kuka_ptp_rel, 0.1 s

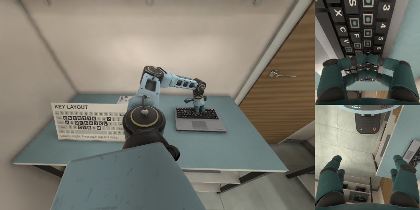R joints 144 19 -89 95 143 -101 -8, 285 -6 1236, 0 0 -100, 0 100 0, 112, tips 19 -66 131, 19 66 131, -19 66 131, -19 -66 131. L joints 84 82 -105 78 -80 55 68, 480 539 829, 27 -7 -96, 26 97 0, 0, tips 19 6 109, 19 -7 110, -19 -6 110, -19 7 110. Torso joints 669. Base. Head 77 42. Camera 71 84 1375, 16 72 -68, 98 -22 0

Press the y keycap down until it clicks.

R: PTP_REL {A1 -0.02, A2 -0.05, A3 -0.01, A4 -0.06, A5 -0.01, A6 -0.01, A7 -0.02}
L: PTP_REL {A1 -0.36, A2 -0.30, A3 -0.12, A4 -0.40, A5 0.26, A6 -0.43, A7 -0.22}
